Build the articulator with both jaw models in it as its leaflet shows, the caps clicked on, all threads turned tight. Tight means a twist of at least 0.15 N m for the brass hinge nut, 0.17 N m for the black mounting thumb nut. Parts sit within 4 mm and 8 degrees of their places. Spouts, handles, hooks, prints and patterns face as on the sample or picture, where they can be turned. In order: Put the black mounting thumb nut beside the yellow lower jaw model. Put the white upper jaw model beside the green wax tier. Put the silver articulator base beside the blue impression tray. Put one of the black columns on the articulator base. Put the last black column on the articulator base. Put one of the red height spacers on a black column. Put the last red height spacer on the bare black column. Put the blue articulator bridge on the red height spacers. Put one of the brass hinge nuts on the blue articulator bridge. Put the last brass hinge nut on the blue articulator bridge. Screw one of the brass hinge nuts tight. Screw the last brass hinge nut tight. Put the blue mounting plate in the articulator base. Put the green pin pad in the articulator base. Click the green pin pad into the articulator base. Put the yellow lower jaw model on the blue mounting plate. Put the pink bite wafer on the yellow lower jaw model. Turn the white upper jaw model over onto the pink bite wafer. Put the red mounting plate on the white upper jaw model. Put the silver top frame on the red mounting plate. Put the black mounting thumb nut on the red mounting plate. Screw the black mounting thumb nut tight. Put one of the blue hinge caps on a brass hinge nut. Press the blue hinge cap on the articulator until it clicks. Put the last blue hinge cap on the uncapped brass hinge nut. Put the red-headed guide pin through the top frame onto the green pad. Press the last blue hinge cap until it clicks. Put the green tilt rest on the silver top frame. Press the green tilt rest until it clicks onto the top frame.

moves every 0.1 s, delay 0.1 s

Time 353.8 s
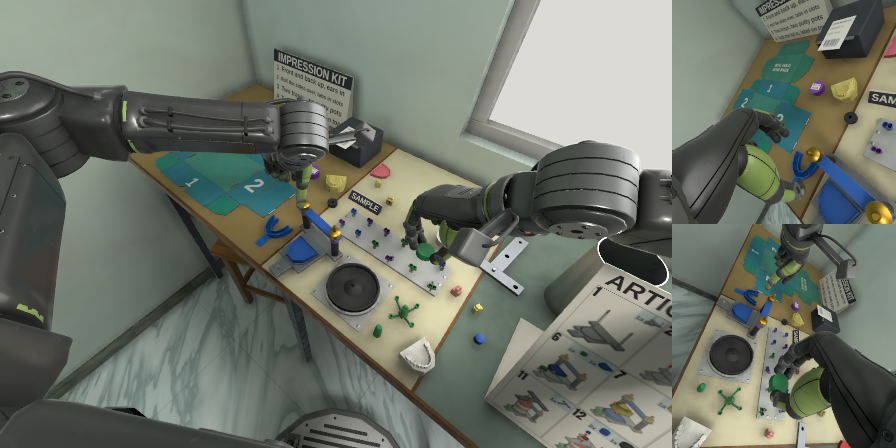C551 R535588315500600500446500584019t514528624i523562625m506563625r489543556l478541551e621552273 L480599363489599497528501404063t515492625i524414626m507414625r490460565l478461558e420539317

L513504536500517505500
L515510536500517505500
L516515535501517504500
L516518533501516504500
L516519531501516504500e524509506
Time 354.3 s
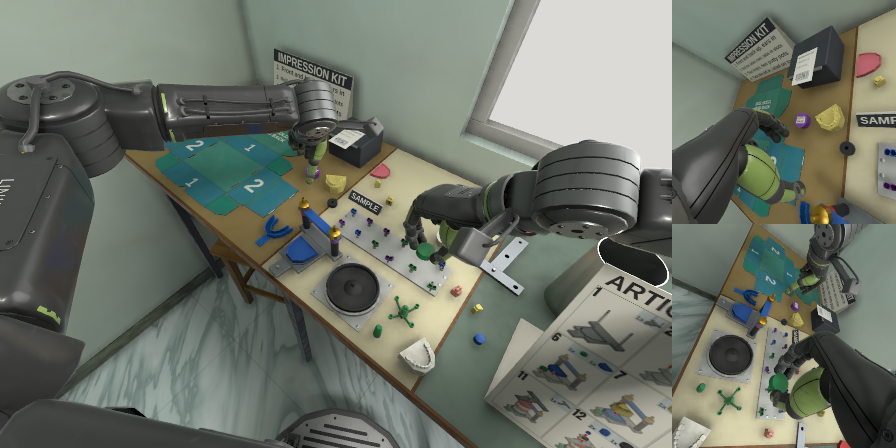C551 R535588315500600500446500584019t514528624i523562625m506563625r489543556l478541551e621551273 L486604381480598501500501400063t515492625i524414626m507414625r490460566l478461559e427542320

L515517528502515504500e523509505
L511512521502511503500
L507509512501507501500
L503504505
L501501500500501500500
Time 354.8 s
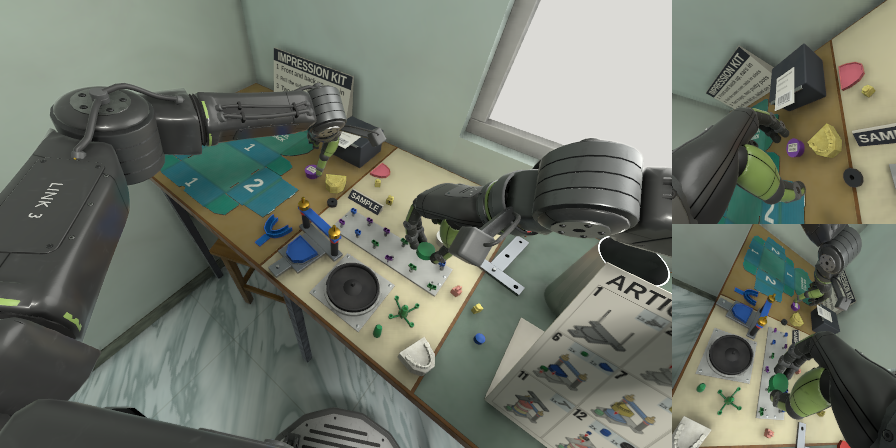C551 R535588315500600500446500584019t514528624i523562625m506563625r489543556l478541551e621551272 L492611393476597507479501402063t515492625i524414626m507414625r490460566l478460559e436546322

hold
R499499499t502511497i500495499
hold
hold
L499500499
R498499500
